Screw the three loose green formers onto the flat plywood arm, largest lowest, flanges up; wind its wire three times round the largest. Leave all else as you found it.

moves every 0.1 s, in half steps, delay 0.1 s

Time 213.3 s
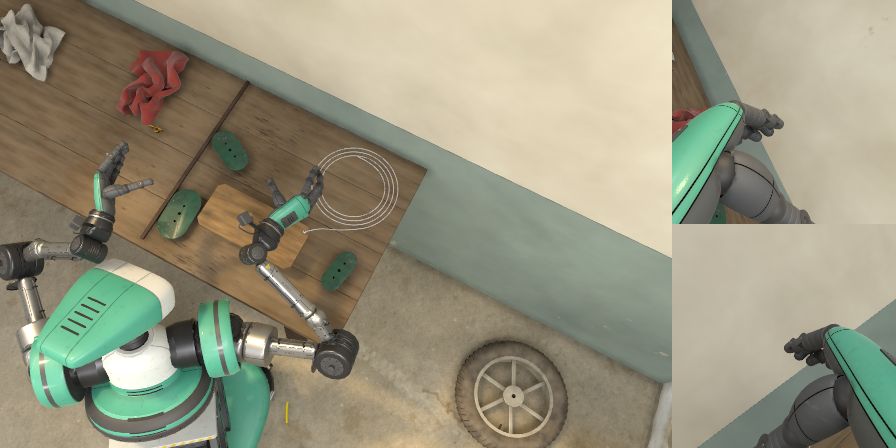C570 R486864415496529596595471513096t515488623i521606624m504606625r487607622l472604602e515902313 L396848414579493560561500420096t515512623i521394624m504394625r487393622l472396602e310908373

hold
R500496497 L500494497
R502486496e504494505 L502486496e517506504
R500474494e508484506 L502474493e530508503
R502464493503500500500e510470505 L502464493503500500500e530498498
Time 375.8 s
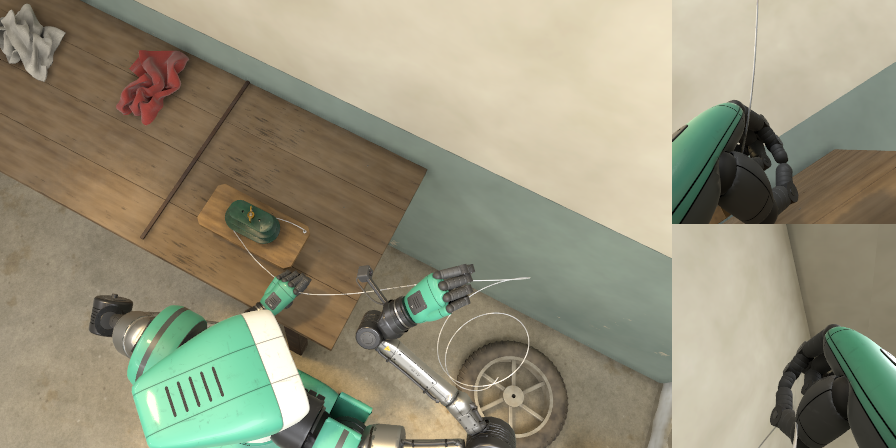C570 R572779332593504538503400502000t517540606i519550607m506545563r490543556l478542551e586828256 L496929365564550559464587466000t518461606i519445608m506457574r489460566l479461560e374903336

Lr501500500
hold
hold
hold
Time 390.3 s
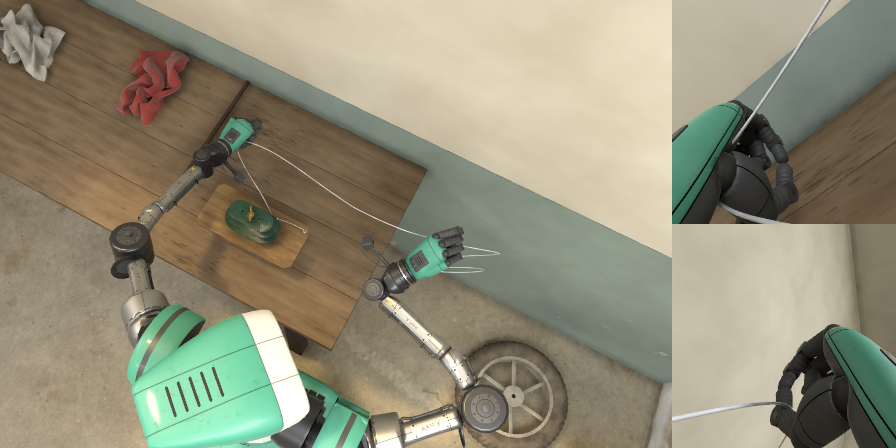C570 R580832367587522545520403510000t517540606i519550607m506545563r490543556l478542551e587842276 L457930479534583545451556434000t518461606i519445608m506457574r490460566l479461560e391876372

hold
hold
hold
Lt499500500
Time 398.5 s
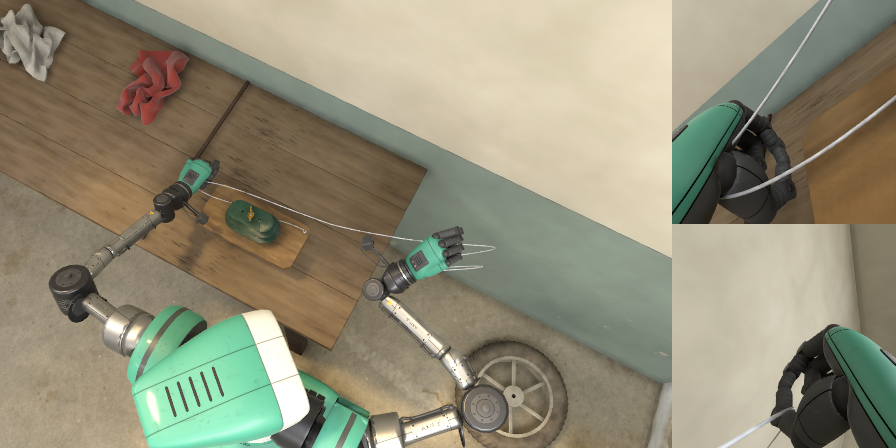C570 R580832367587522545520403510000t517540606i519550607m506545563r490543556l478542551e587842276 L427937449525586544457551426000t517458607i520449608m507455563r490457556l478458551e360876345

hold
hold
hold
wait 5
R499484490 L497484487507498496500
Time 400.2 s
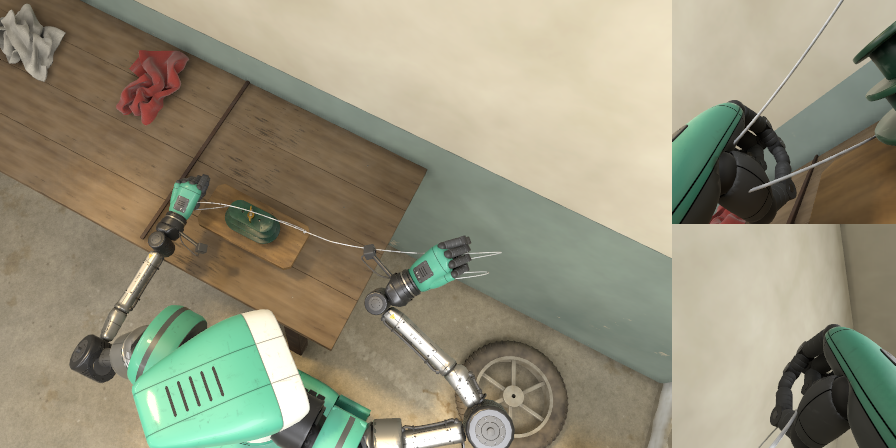C570 R580814355587522544520402509000t517540606i519550607m506545563r490543556l478542551e588838266 L425918431531556577479583449000t517458607i520449608m507455563r490457556l478458551e375910304

R507470459500502497500e501492462 L521466445536500484500
R509472455 L526468445536504484500
R510470451500504500500 L532470440536508484500e615522450
R508466445502504499500 L540470428532512485500e566498450
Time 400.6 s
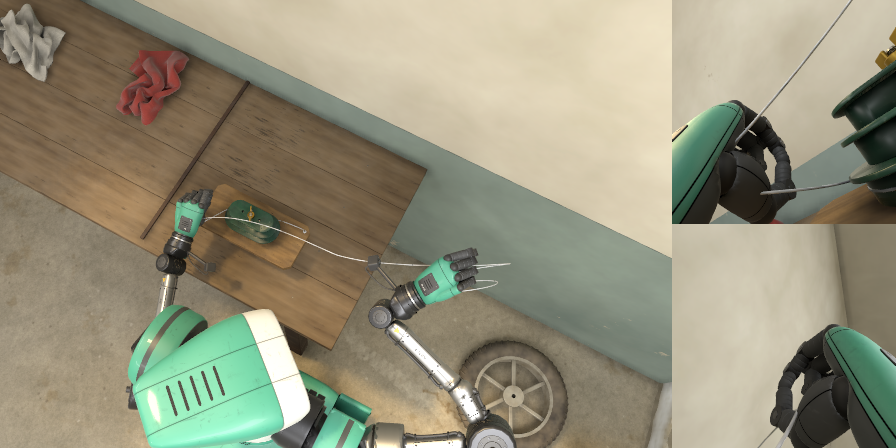C570 R582808346588521542519402509000t517540606i519550607m506545563r490543556l478542551e589837257 L431911421536530588488595472000t517458607i520449608m507455563r490457556l478458551e404921289

R501464441 L545474415526516488500e516484446
R493462440503502497500 L549484407515520492500e473472441
R485462447502504496500 L555492402503524497500e444460440
R484460458503504495500 L561502399494522502500e432452440
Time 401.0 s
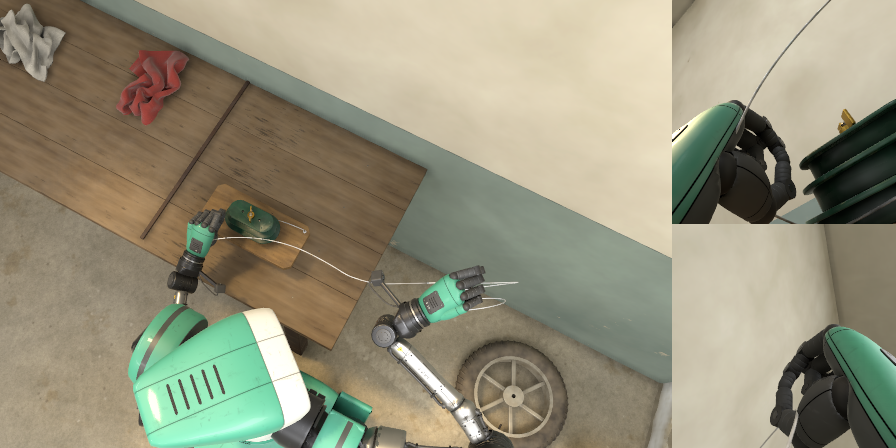C570 R582800335589519541517402508000t517540606i519550607m506545563r490543556l478542551e588837249 L443908404548517586491599486000t517457607i520449608m507455563r490457556l478458551e403917278

R488460468503502495500 L566516405488518505500e434450449
R494462484502502496500 L573524423487514506500e446458465
R497464497502502496500 L572528434487510509500e458466476
R500470503502502496500 L562528446488508508500e473478484
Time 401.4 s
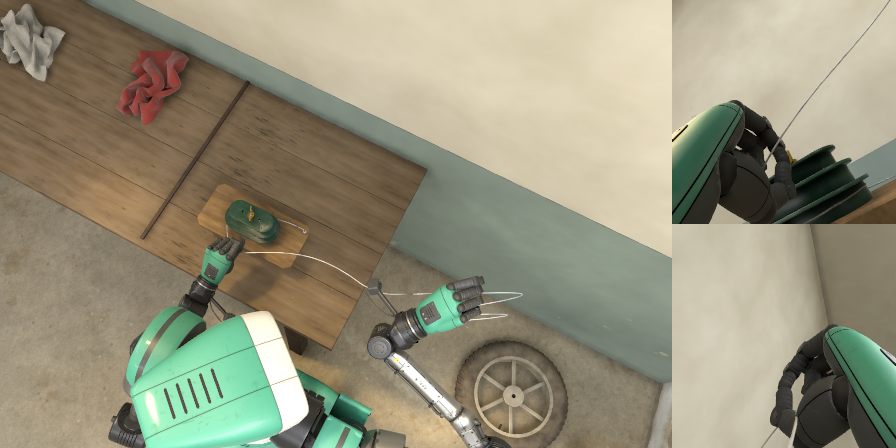C570 R580792330591515540513401506000t517540606i519550607m506545563r490543556l478542551e588835249 L457913386555526579485596478000t517457607i520449608m507455563r490457556l478458551e392908269

R500476500502502496500 L547520459491506505500e489486488
R499486498 L526510478495504504500
L509502492
hold
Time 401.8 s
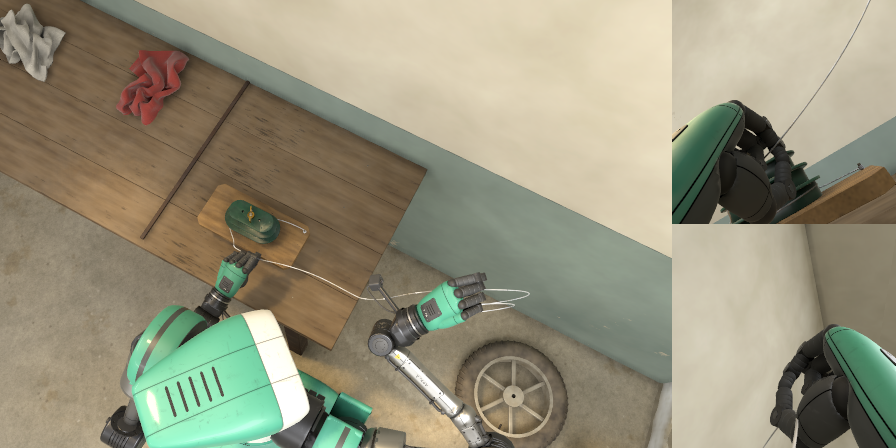C570 R580789330591513539512401505000t517540606i519550607m506545563r490543556l478542551e588834250 L463916380556531577482595475000t517457607i520449608m507455563r490457556l478458551e391906268

hold
hold
hold
hold
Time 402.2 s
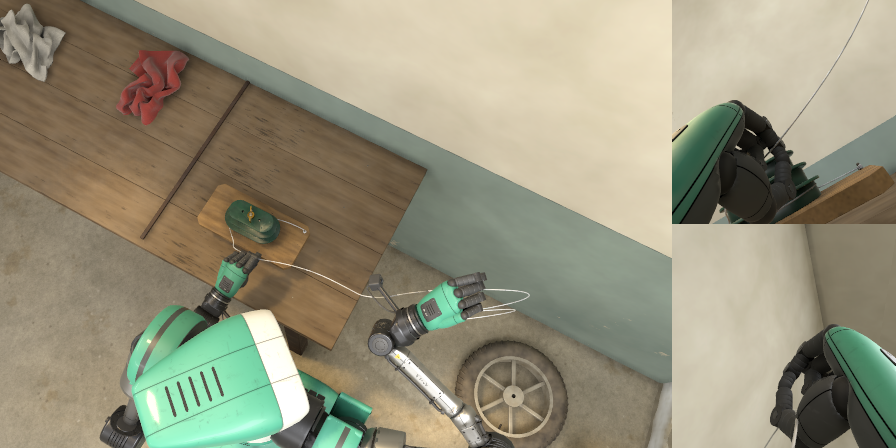C570 R580789330591513539512401505000t517540606i519550607m506545563r490543556l478542551e588834250 L463916380556531577481595475000t517457607i520449608m507455563r490457556l478458551e391906268

R503500500
hold
L503500500
hold
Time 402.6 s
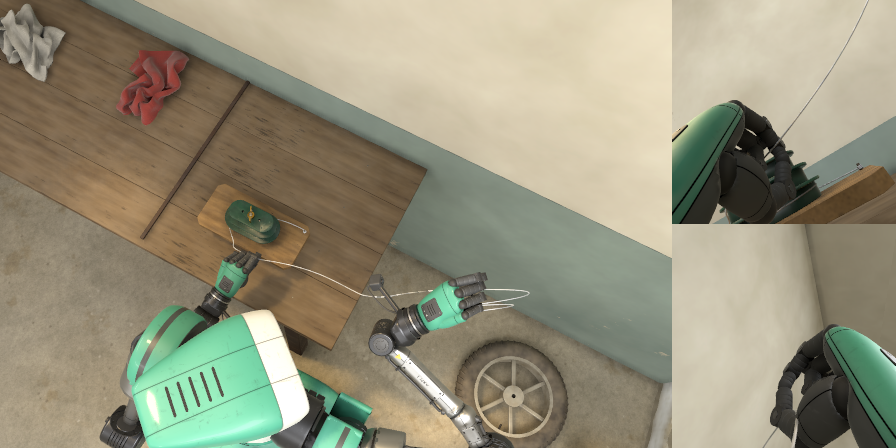C570 R580789330591513539512401505000t517540606i519550607m506545563r490543556l478542551e588834249 L464916380556531577481595475000t517457607i520449608m507455563r490457556l478458551e391906268

hold
hold
hold
hold
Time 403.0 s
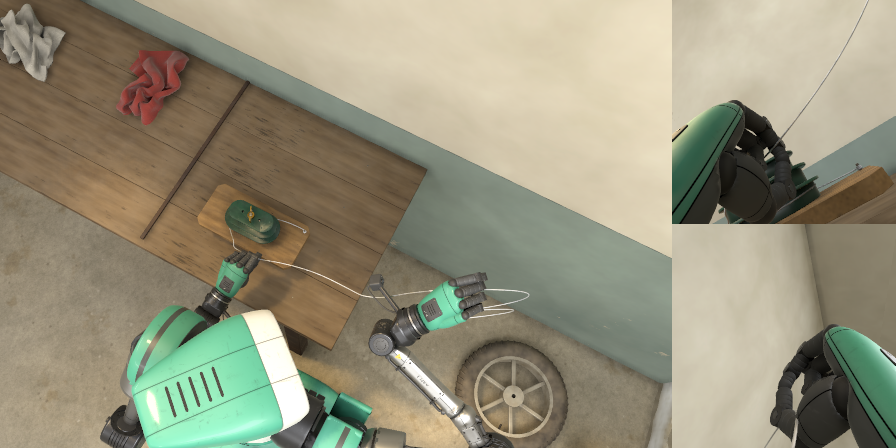C570 R580789330591513539512401505000t517540606i519550607m506545563r490543556l478542551e588834249 L464916380556531577481595475000t517457607i520449608m507455563r490457556l478458551e391906268

hold
hold
hold
hold
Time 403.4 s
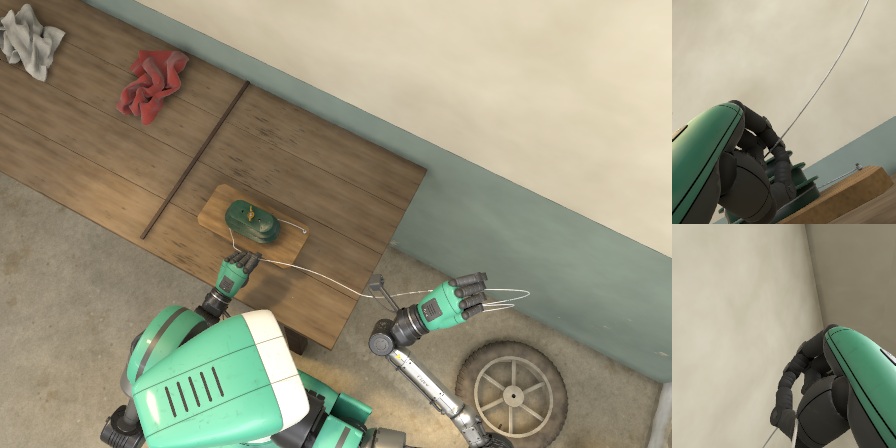C570 R580789330591513539512401505000t517540606i519550607m506545563r490543556l478542551e588834249 L464916380556531577481595475000t517457607i520449608m507455563r490457556l478458551e391906268

hold
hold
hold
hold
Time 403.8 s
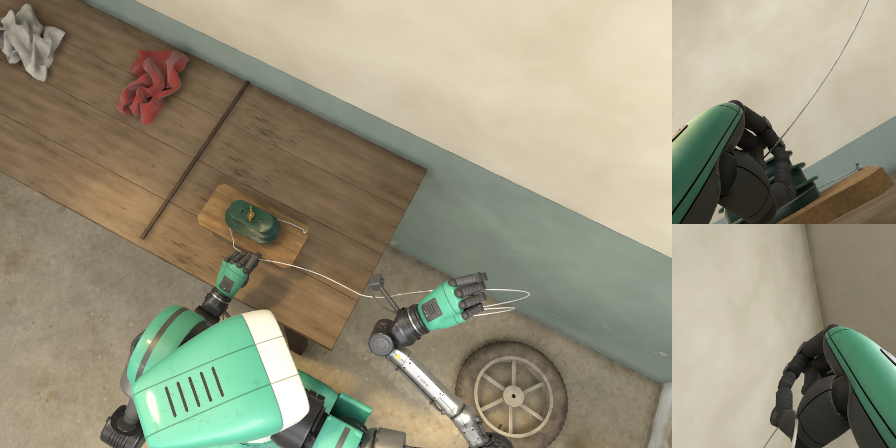C570 R580789330591513539512401505000t517540606i519550607m506545563r490543556l478542551e588834249 L464916380556531577481595475000t517457607i520449608m507455563r490457556l478458551e391906268

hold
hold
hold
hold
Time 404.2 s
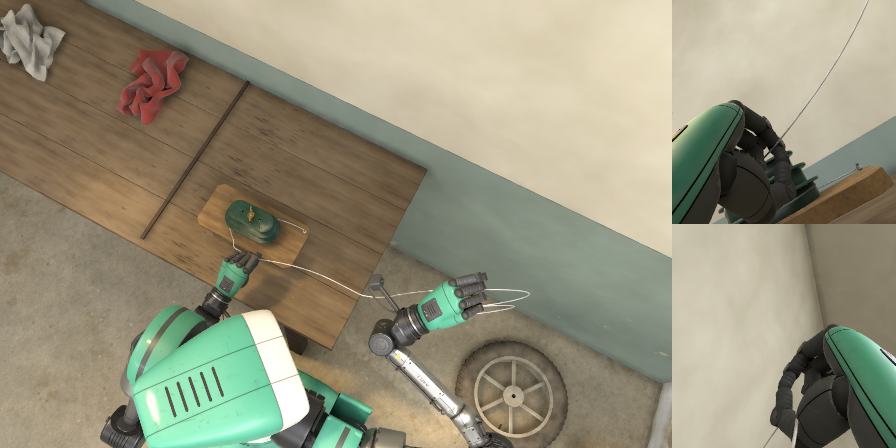C570 R580789330591513539512401505000t517540606i519550607m506545563r490543556l478542551e588834249 L464916380556531577481595475000t517457607i520449608m507455563r490457556l478458551e391906268

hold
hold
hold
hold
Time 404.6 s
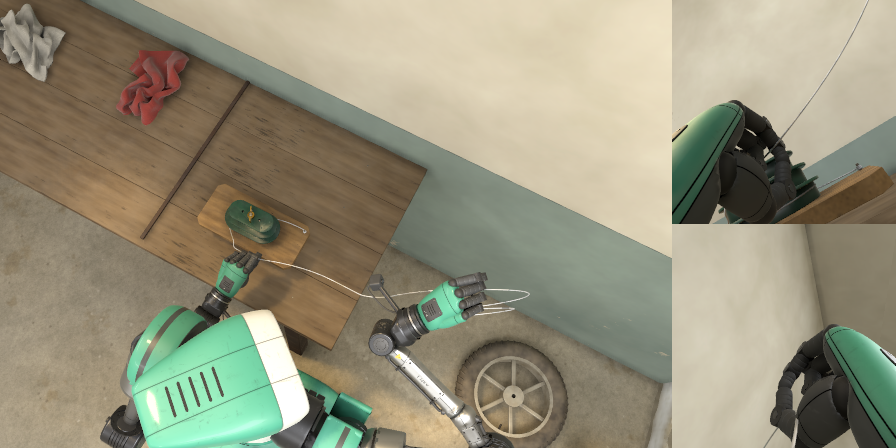C570 R580789330591513539512401505000t517540606i519550607m506545563r490543556l478542551e588834249 L464916380556531577481595475000t517457607i520449608m507455563r490457556l478458551e391906268

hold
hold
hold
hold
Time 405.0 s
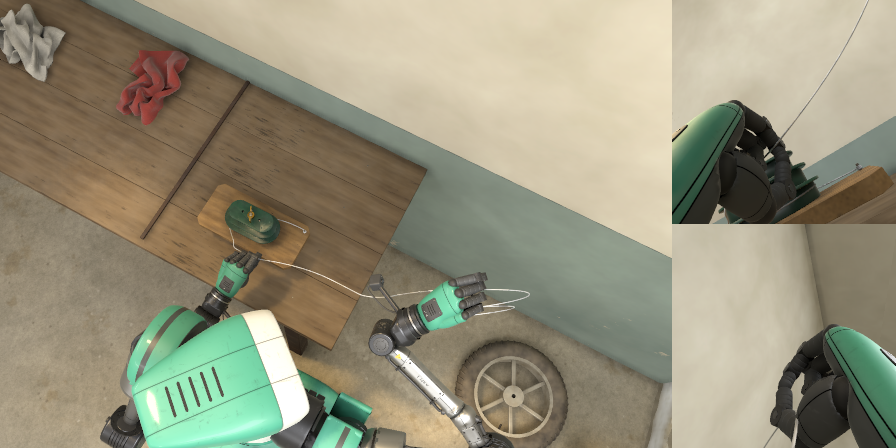C570 R580789330591513539512401505000t517540606i519550607m506545563r490543556l478542551e588834249 L464916380556531577481595475000t517457607i520449608m507455563r490457556l478458551e391906268

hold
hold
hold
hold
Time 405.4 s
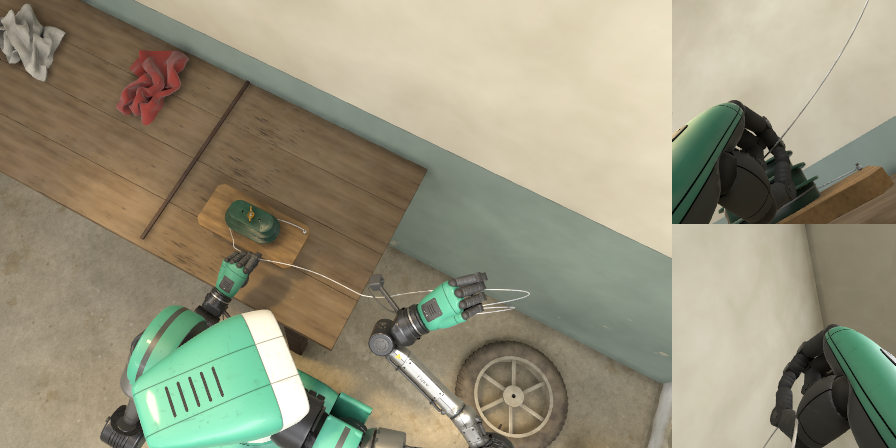C570 R580789330591513539512401505000t517540606i519550607m506545563r490543556l478542551e588834249 L464916380556531577481595475000t517457607i520449608m507455563r490457556l478458551e391906268

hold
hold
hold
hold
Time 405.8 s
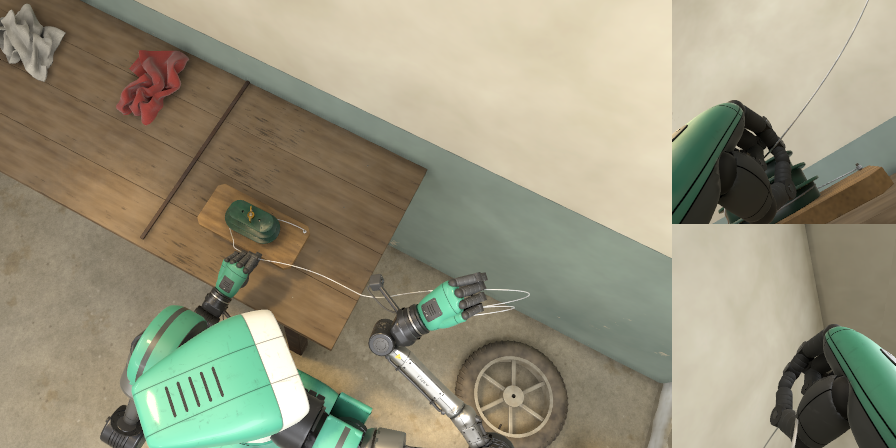C570 R580789330591513539512401505000t517540606i519550607m506545563r490543556l478542551e588834249 L464916380556531577481595475000t517457607i520449608m507455563r490457556l478458551e391906268

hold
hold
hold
Le482498510
Le465496520
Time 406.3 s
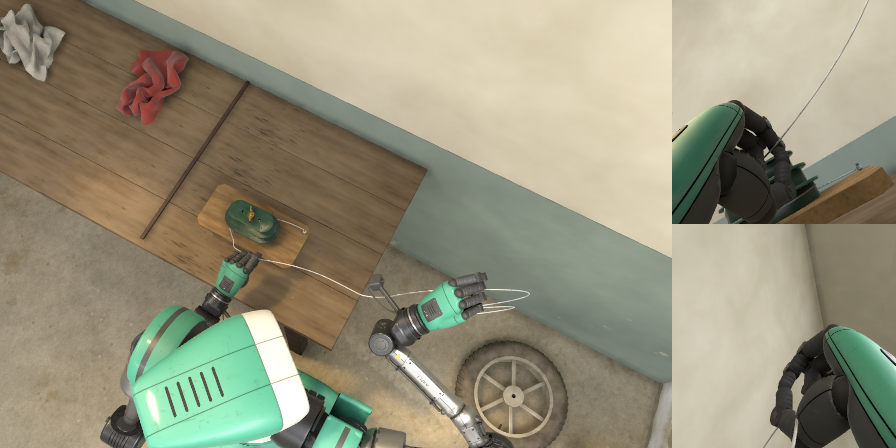C570 R580789330591513539512401505000t517540606i519550607m506545563r490543556l478542551e588834249 L464916380556531577482595475000t517457607i520449608m507455563r490457556l478458551e389906269

Le457494527
Le458494528
L498498501e460492530
L500498500e461492531
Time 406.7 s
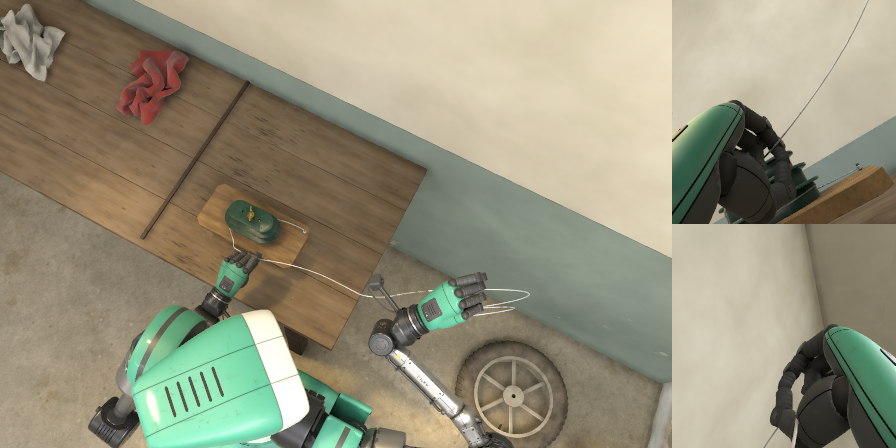C570 R580789330591513539512401505000t517540606i519550607m506545563r490543556l478542551e588834249 L464916380556531577481595475000t517457607i520449608m507455563r490457556l478458551e381905275

Le461490534
Le461490537
Le460488543
Le460488546
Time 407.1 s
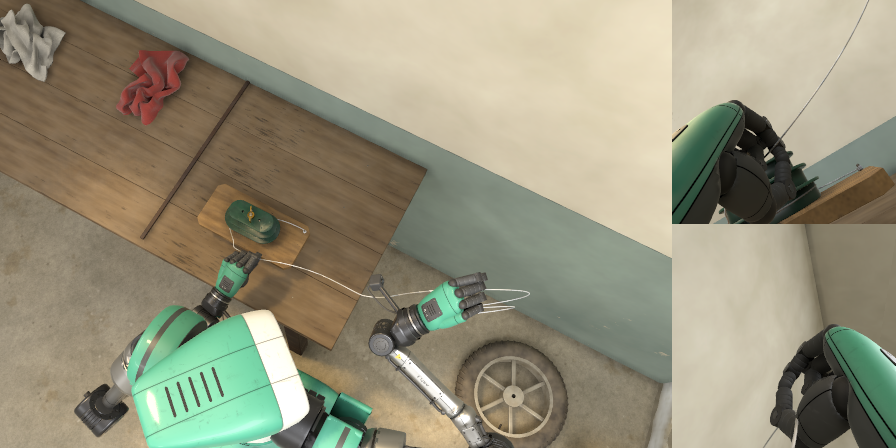C570 R580789330591513539512401505000t517540606i519550607m506545563r490543556l478542551e588834249 L464916380556531577481595475000t517457607i520449608m507455563r490457556l478458551e372902283

Le461486550
Le462482554
Le465480560
Le464478566
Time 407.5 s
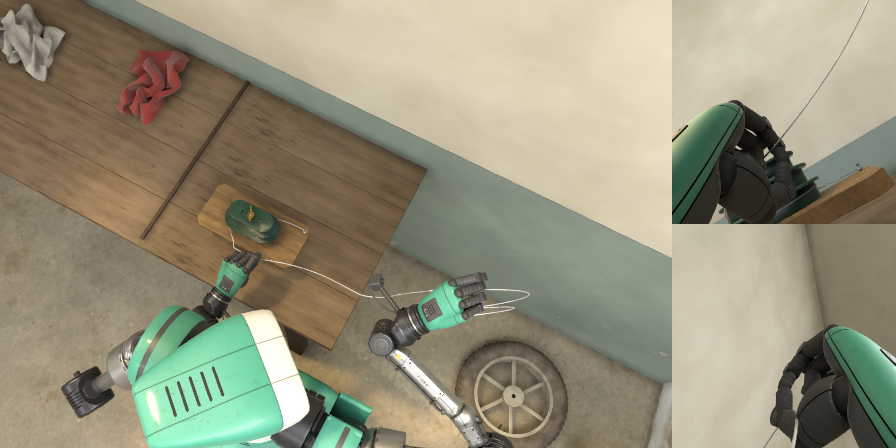C570 R580789330591513539512401505000t517540606i519550607m506545563r490543556l478542551e588834249 L464916380556531577481595475000t517457607i520449608m507455563r490457556l478458551e364899295

L500500500e468476570
Le472474575
Le478472578
Le483472578
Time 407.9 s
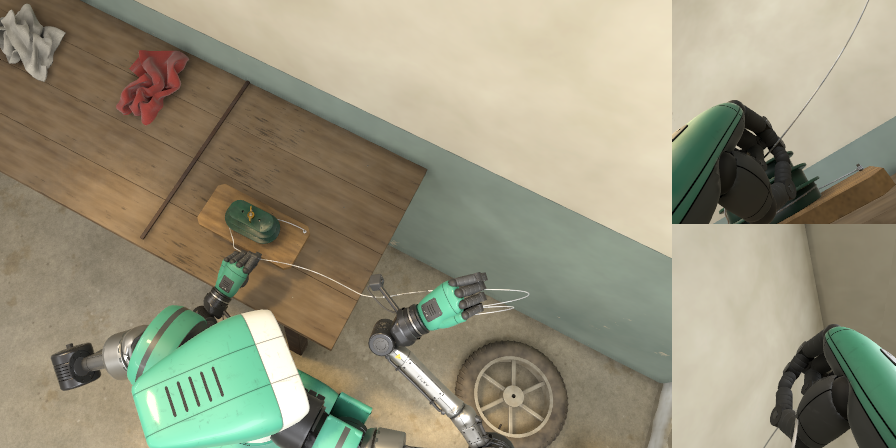C570 R580789330591513539512401505000t517540606i519550607m506545563r490543556l478542551e588834250 L464916380556531576481595475000t517457607i520449608m507455563r490457556l478458551e358893310

Le491470577
Le496470575
Le500472569
Le504476563
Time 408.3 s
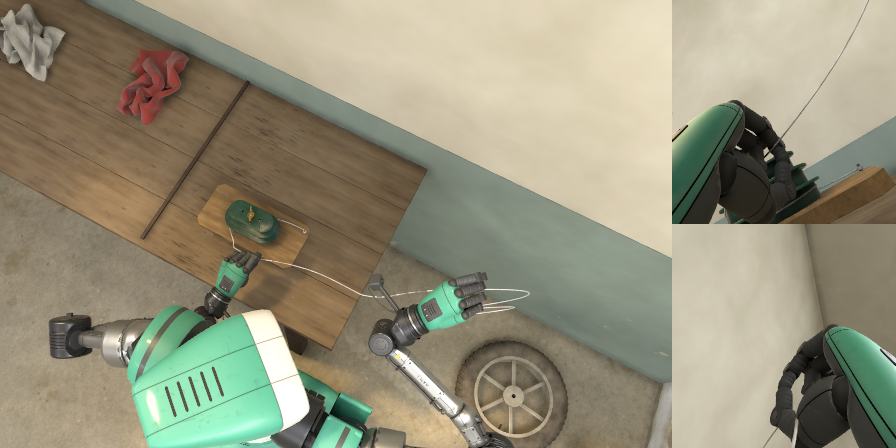C570 R580789330591513539512401505000t517540606i519550607m506545563r490543556l478542551e588834249 L464916380556531577481595475000t517457607i520449608m507455563r490457556l478458551e357887326

Le508478557
Le509478550
R499498498 Le510482542
R494492500502500499500 L512504492498500501500
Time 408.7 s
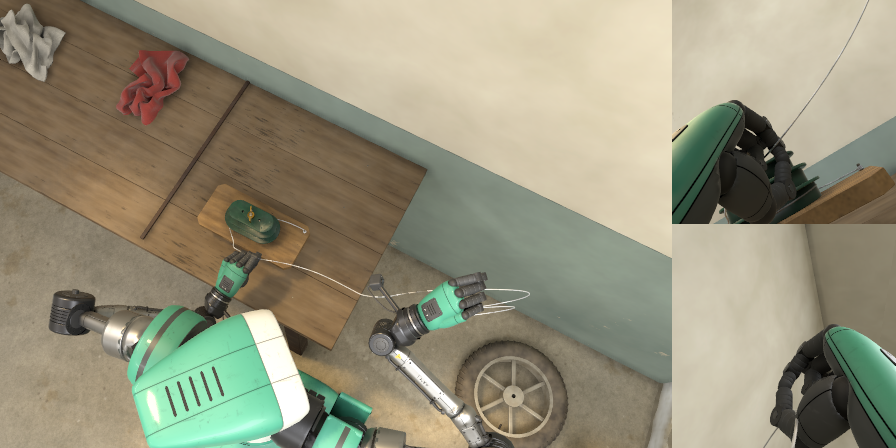C570 R580789331591513539512401505000t517540606i519550607m506545563r490543556l478542551e588834250 L464916380556531577481595475000t517457607i520449608m507455563r490457556l478458551e358882337

R490484498 L525512480495502504500e511518504
R485476498502502496500 L540518470491506505500
R482472497502502496500 L549522465490508506500
R482470497502502496500 L554526461491508508500
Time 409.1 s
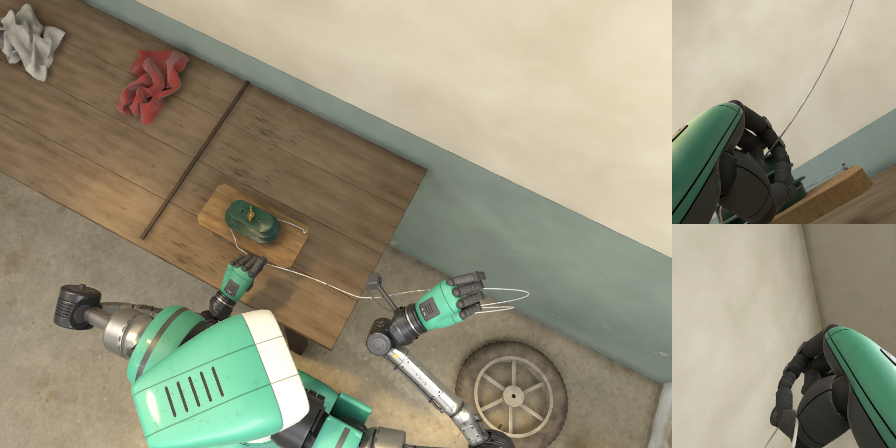C570 R578785330592510538510401504000t517540606i519550607m506545563r490543556l478542551e587831252 L470919376557536574478593471000t517457607i520449608m507455563r490457556l478458551e361888336

R483472499503500495500 L556524461491508508500
R486476502503500495500 L558522463491510508500
R487482503502500496500 L559520464491510508500
R491488505502502496500 L562520467492510507500
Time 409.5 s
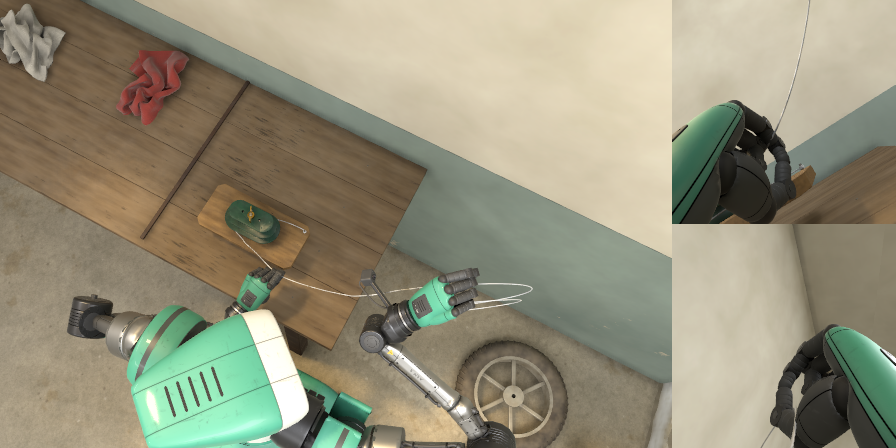C570 R574780331592507538506400502000t517540606i519550607m506545563r490543556l478542551e586829255 L482924368559544568471590467000t517457607i519449608m507455563r490457556l478458551e367898332

R492492507502502496500 L566518469492510507500
R496500511500500497500 L568514475494512505500
R501506513 L571514478495512507500
R502512514 L572512482495512507500e548538500
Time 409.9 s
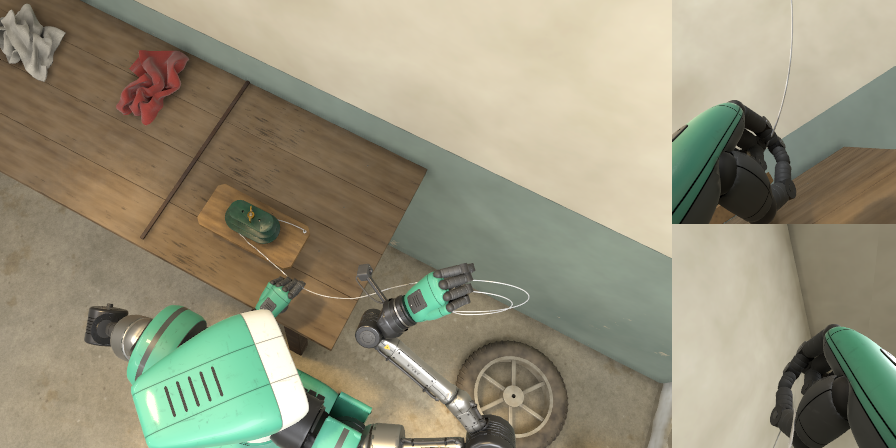C570 R572779333593504538504400502000t517540606i519550607m506545563r490543556l478542551e586828258 L496928362562550561465587465000t517457607i519449608m507455563r490457556l478458551e376908329

R502516514502500499500 L570510486495512504500e551534503
R503518516 L571508493495510504500e554532504
R505520514500500500500 L574506496497510505500
R505522512 L575504501497510505500
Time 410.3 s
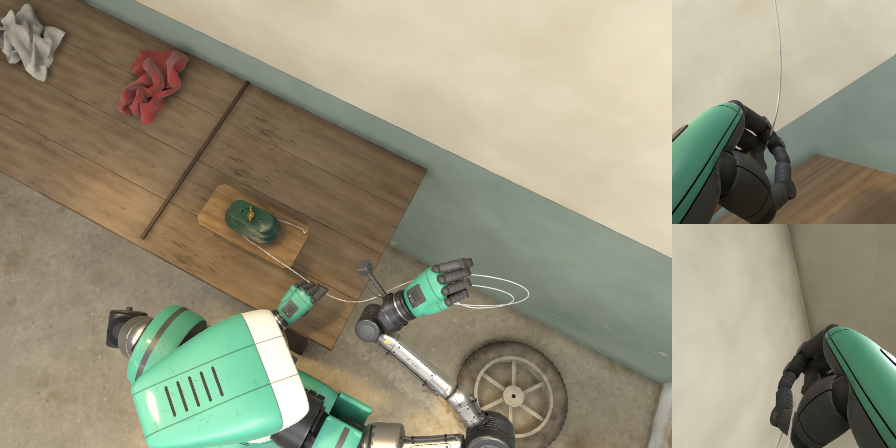C570 R573782336593504538503400501000t517540606i519550607m506545563r490543556l478542551e586829260 L511930359565554554459584465000t517457607i520449608m507455563r490457556l478458551e387915330

R504522510 L576506508497508505500
R505522512 L577506518498506504500
R506524513 L581504525498506504500
R514528517 L582504539497504505500
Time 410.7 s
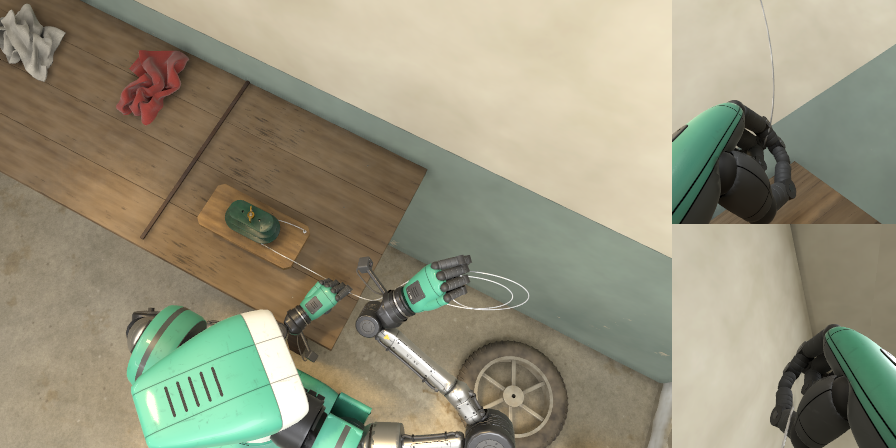C570 R573787339593504538504400501000t517540606i519550607m506545563r490543556l478542551e587830261 L528932362566557549455582466000t517457607i520449608m507455563r490457556l478458551e401919332

R523528520 L584504554495502507500
R537528527e503512495 L582502569495498507500
R546526531500498500500e505514488 L575496583497494505500
R555520532500496500500e505520485 L565488592497492505500
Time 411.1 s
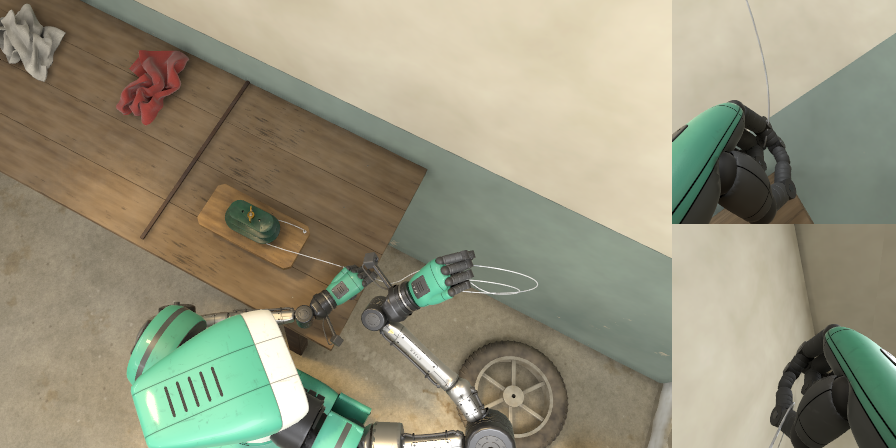C570 R579793344593504538503400501000t517540606i519550607m506545563r490543556l478542551e588834260 L545932374564560547452580464000t517457607i520449608m507455562r490457556l478458551e419919338

R562516531e505520485 L556476594495492507500
R568512529500498500500e504516483 L546466595495492507500
R568508526500498500500 L542450593495492507500
R566508524 L535446592495492507500
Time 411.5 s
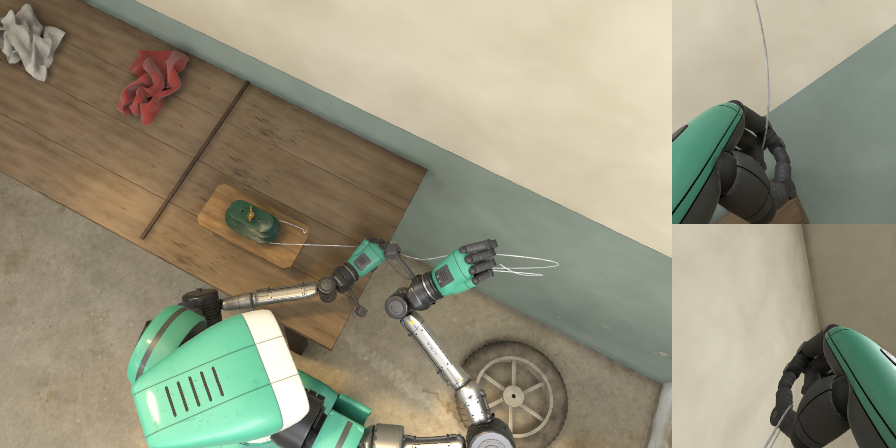C570 R592796350592504539503400502000t517540606i519550607m506545563r490543556l478542551e589837257 L556927393559564549450577459000t517457607i520449608m507455562r490457556l478458551e432913348

R564508524498498501500 L528442595495492507500
R558510527500496503500 L519446598495492504500
R550516530498496504500 L510454603495492504500
R539522535497498505500 L499466605495492504500
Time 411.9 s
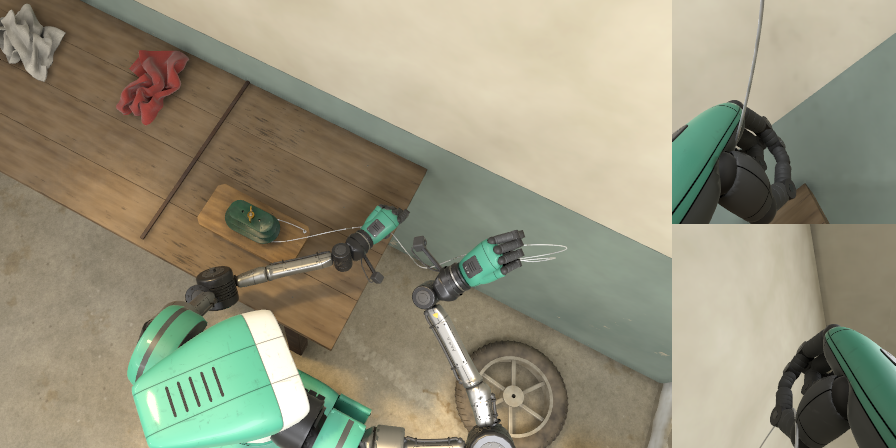C570 R605799356591505541505400502000t517540606i519550607m506545563r490543556l478542551e589839257 L562916413554568549450573454000t517457607i520449608m507455563r490457556l478458551e441901358

R529528539497498505500 L489478608497492503500
R515532535498498507500 L477492608497494503500
R502534533497498505500e499496520 L466498604497494503500
R487532525497498505500 L454504599498494504500
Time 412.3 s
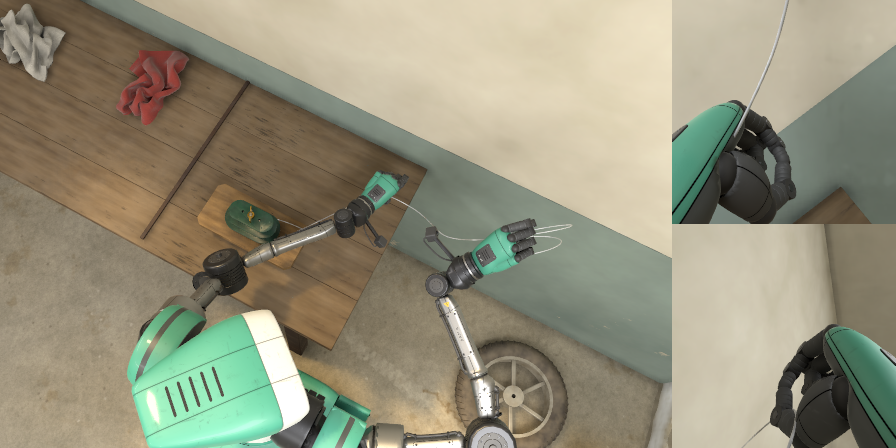C570 R611805364590510542510401504000t517540606i519550607m506545563r490543556l478542551e589840261 L559912436550571550450571450000t517457607i520449608m507455563r490457556l478458551e445891365

R475528517498498504500 L446510593498494504500
R465528509498498504500 L436512588e490462528
R458528507498498504500 L428512582497496503500e481460530
R456526507498498504500 L418510577497496503500e473466529
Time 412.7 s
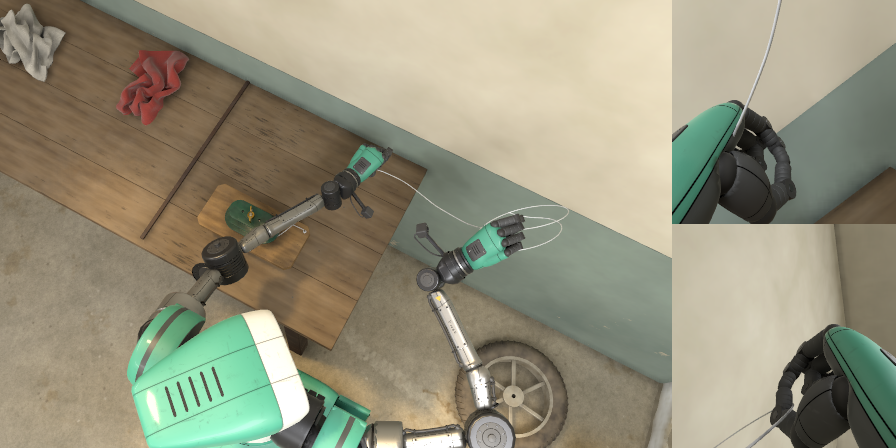C570 R605812367589514543512401506000t517540606i519550607m506545563r490543556l478542551e589840265 L547914456547572551451569447000t517457607i520449608m507455563r490457556l478458551e443884370

R453522507498498504500 L415510569497496503500e469472525
R456520507498498504500 L409508563497496503500e465480520
R458518510498498504500 L411504559498496501500e464484516
R465516509 L422502547498496501500e471490512
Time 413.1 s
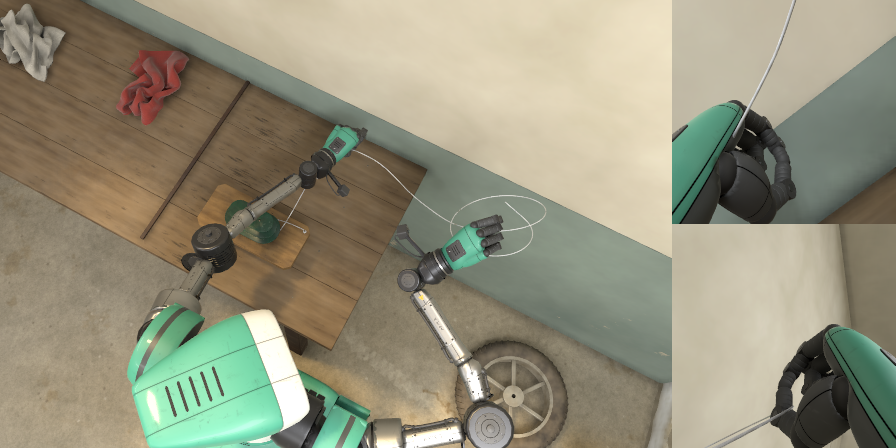C570 R595817369588517544515401507000t517540606i519550607m506545563r490543556l478542551e588839270 L528916471544574551451567444000t517457607i520449608m507455563r490457556l478458551e436879375

R474514507498498501500 L438504536e477496507
R486506505498498501500 L465500520
R496504501
L500498500
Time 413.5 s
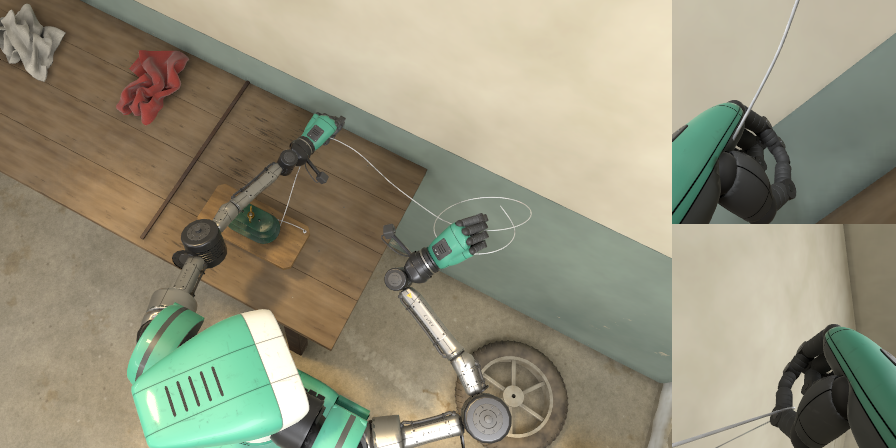C570 R590820371587518545516402508000t517540606i519550607m506545563r490543556l478542551e588840272 L517917477543575551452567443000t517457607i520449608m507455563r490457556l478458551e433879376

hold
hold
hold
hold
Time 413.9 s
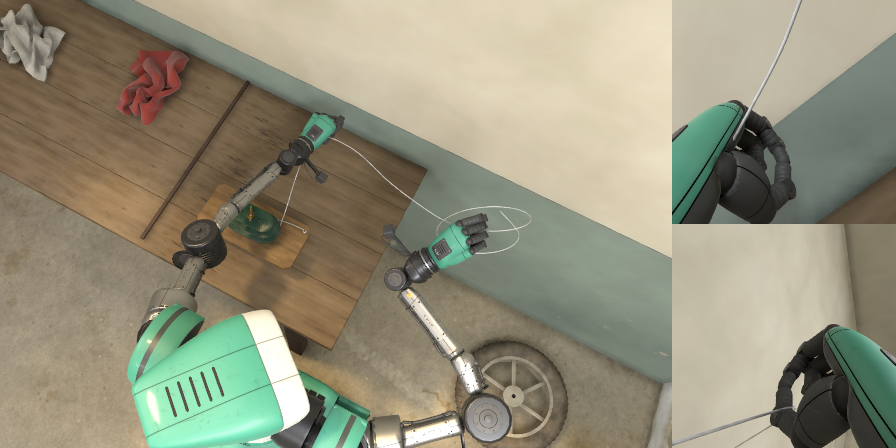C570 R591820370587518545516402508000t517540606i519550607m506545563r490543556l478542551e588840272 L517917477543575551452567443000t517457607i520449608m507455563r490457556l478458551e433879376

hold
hold
hold
hold
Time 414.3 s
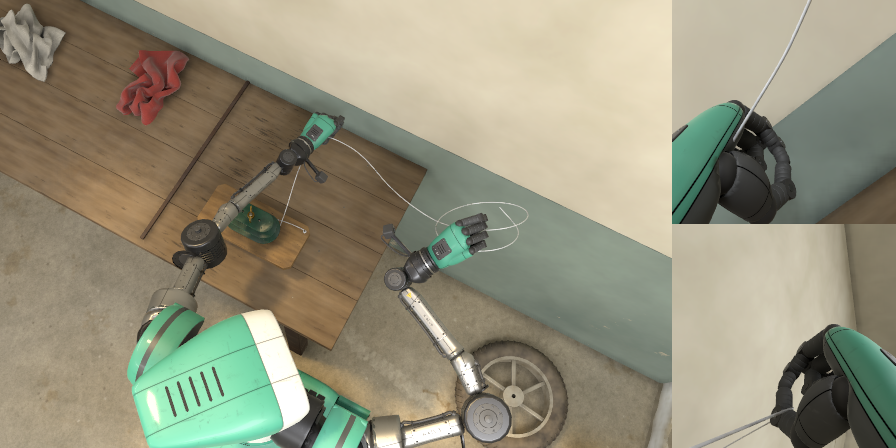C570 R591820370587518545516402508000t517540606i519550607m506545563r490543556l478542551e588840272 L517917477543575551452567443000t517457607i520449608m507455563r490457556l478458551e433879376

hold
hold
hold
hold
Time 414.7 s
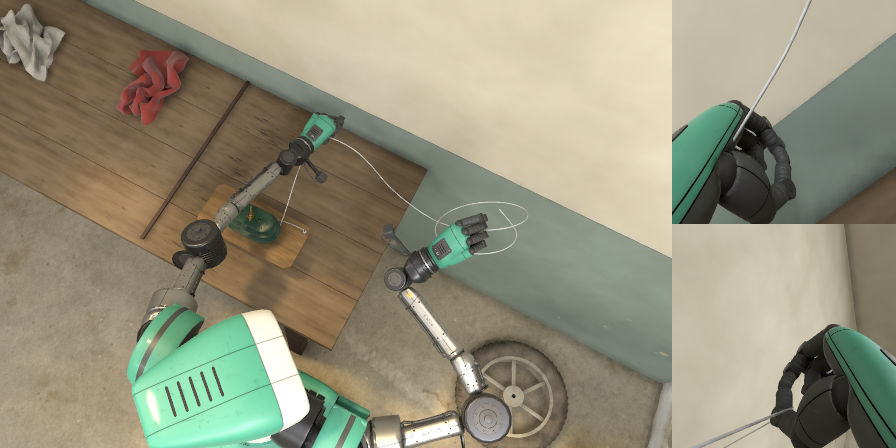C570 R591820370587518545516402508000t517540606i519550607m506545563r490543556l478542551e588840272 L517917477543575551452567443000t517457607i520449608m507455563r490457556l478458551e433879376

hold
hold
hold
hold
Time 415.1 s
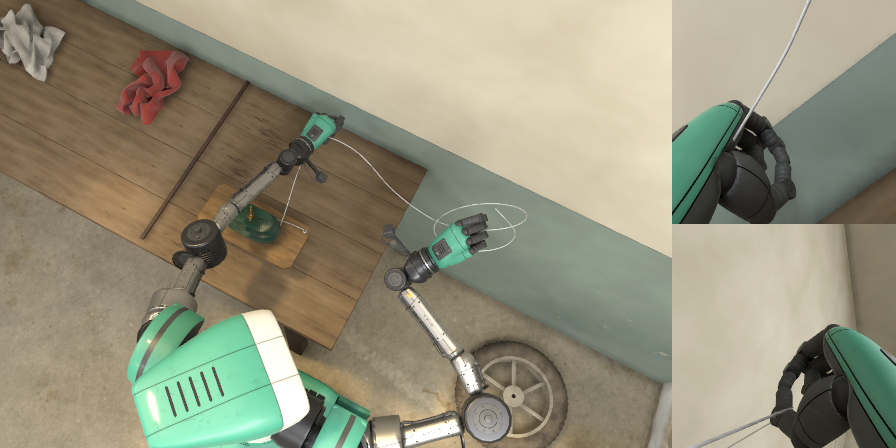C570 R591820370587518545516402508000t517540606i519550607m506545563r490543556l478542551e588840272 L517917477543575551452567443000t517457607i520449608m507455563r490457556l478458551e433879376

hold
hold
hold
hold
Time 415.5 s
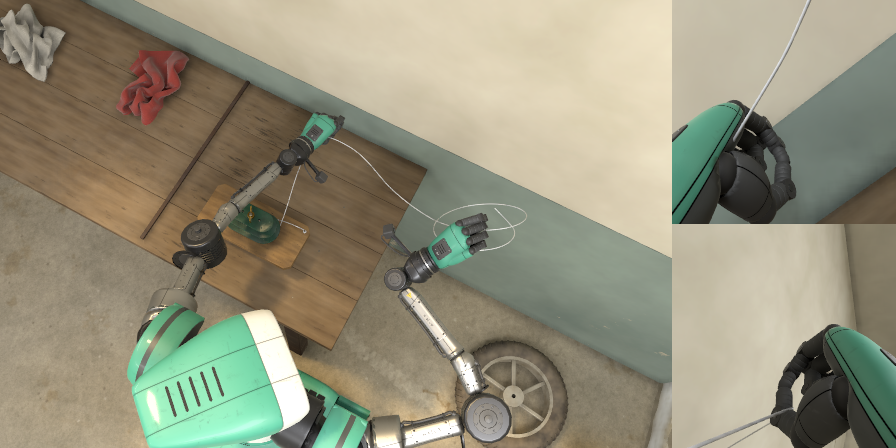C570 R591820370587518545516402508000t517540606i519550607m506545563r490543556l478542551e588840272 L517917477543575551452567443000t517457607i520449608m507455563r490457556l478458551e433879376

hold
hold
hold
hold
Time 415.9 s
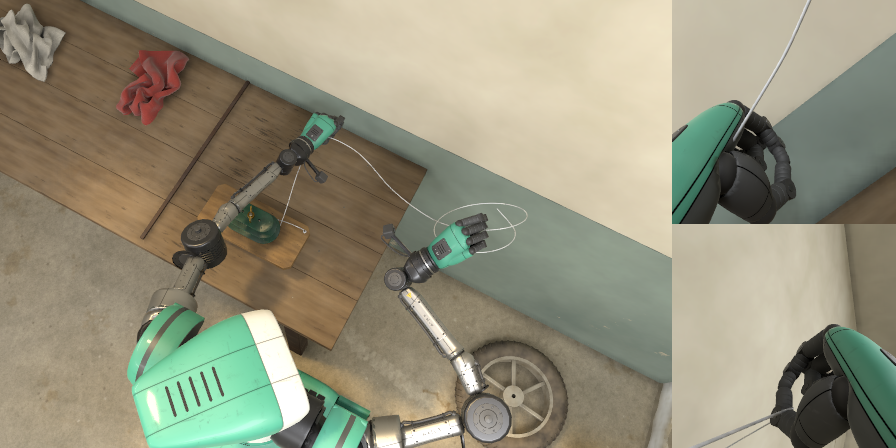C570 R591820370587518545516402508000t517540606i519550607m506545563r490543556l478542551e588840272 L517917477543575551452567443000t517457607i520449608m507455563r490457556l478458551e433879376

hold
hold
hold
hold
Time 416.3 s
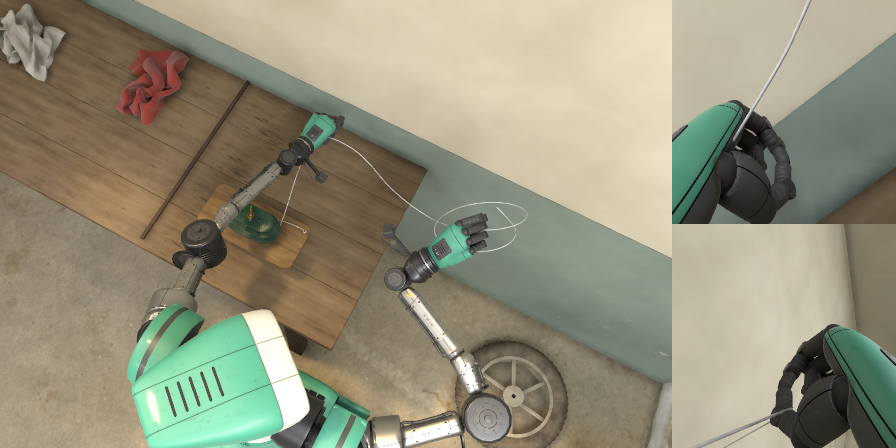C570 R591820370587518545516402508000t517540606i519550607m506545563r490543556l478542551e588840272 L517917477543575551452567443000t517457607i520449608m507455563r490457556l478458551e433879376

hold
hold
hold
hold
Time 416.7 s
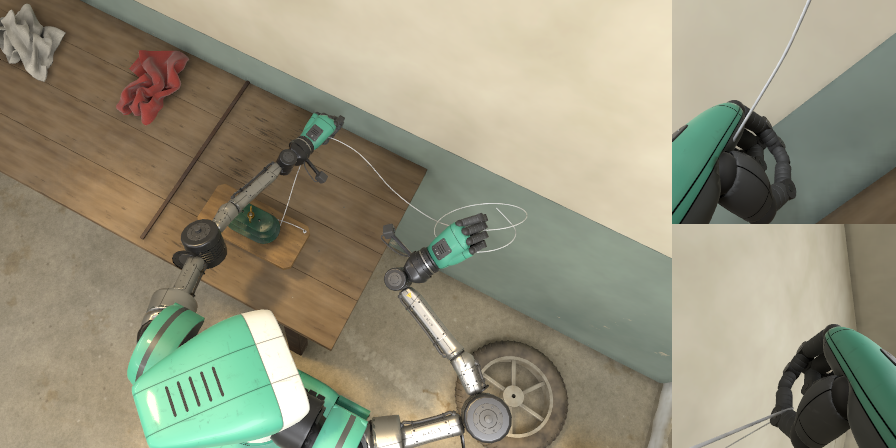C570 R591820370587518545516402508000t517540606i519550607m506545563r490543556l478542551e588840272 L517917477543575551452567443000t517457607i520449608m507455563r490457556l478458551e433879376

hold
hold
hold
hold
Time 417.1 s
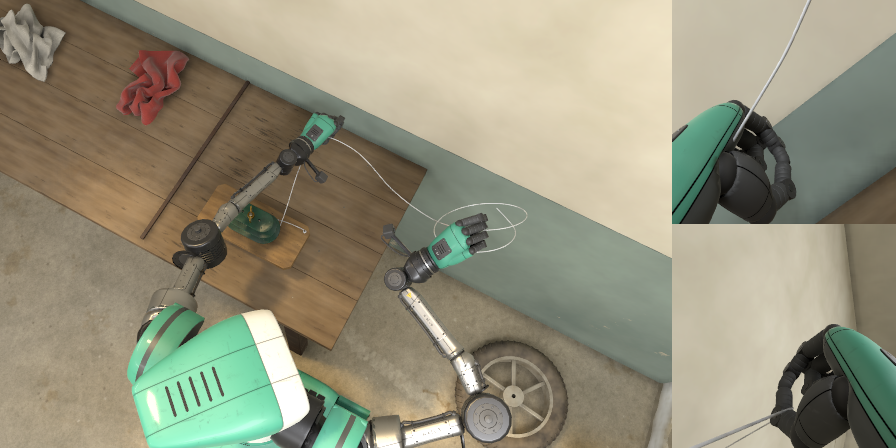C570 R591820370587518545516402508000t517540606i519550607m506545563r490543556l478542551e588840272 L517917477543575551452567443000t517457607i520449608m507455563r490457556l478458551e433879376

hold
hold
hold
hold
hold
